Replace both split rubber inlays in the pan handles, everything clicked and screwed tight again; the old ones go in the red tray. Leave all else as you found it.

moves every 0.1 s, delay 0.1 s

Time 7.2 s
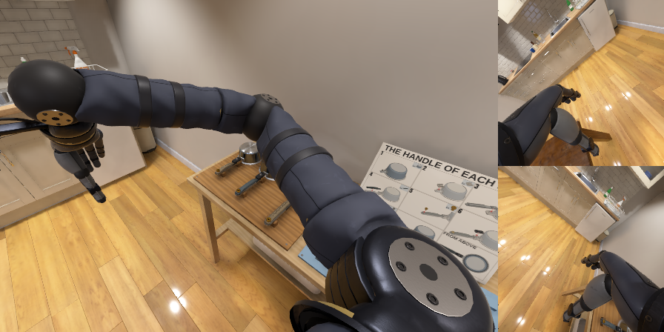C537 R422571327500600500428500570096t515488623i521606624m504606625r487607622l472604602e508547348 L363584237500600501571501430096t515512623i521394624m504394625r487393622l472396602e388583155 E454537

R499502504 B528499454
L499501503 B533499445
B539498438
R502500501 L501499502 B543497432
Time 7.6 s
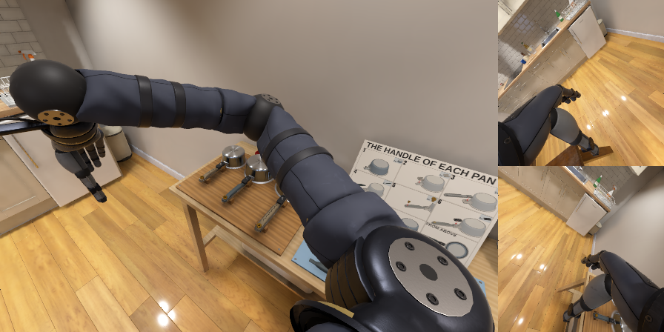C537 R423572327500600500429500570096t515488623i521606624m504606625r487607622l472604602e508547348 L363585237500600500571500430096t515512623i521394624m504394625r487393622l472396602e388583155 E454537

B546497426
B549497423
B552496420
B553496417
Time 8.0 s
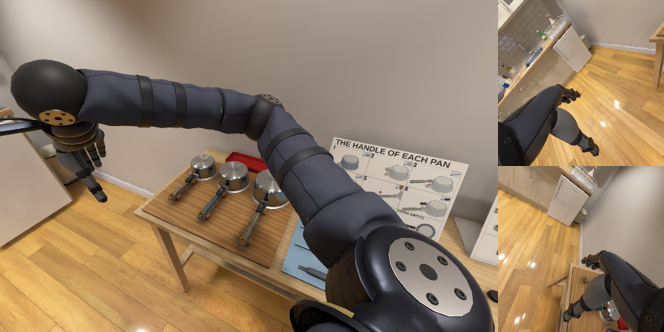C537 R423572327500600500429500570096t515488623i521606624m504606625r487607622l472604602e509547348 L363585237500600500571500430096t515512623i521394624m504394625r487393622l472396602e388583155 E454537

B552496417
B552496418
R502499500 B551496420
B549496425
